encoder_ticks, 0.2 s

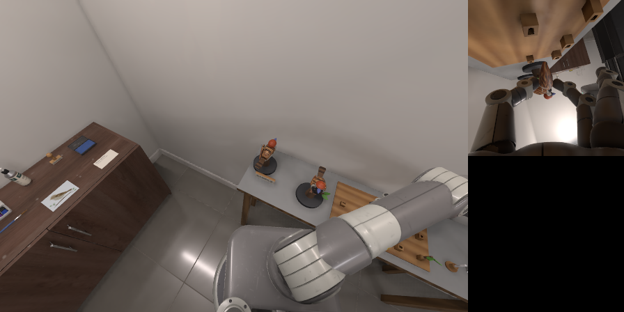R joints 61 77 -20 53 -83 -149 2, 315 -436 957, 6 87 -49, -92 24 30, 24, tips 0 -25 175, 30 101 174, 0 22 177, -30 95 176. Torso joints 861. Base. Camera 12 161 1720, 57 4 -82, 7 -100 0
2747,2924,1817,2652,1108,355,2070,24,0,-25,175,30,101,174,0,22,177,-30,95,176,861,0,0,2048

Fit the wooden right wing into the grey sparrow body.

2741,2859,1859,2791,1130,343,2138,9,0,-17,173,30,100,174,0,9,173,-30,94,176,861,0,0,2048
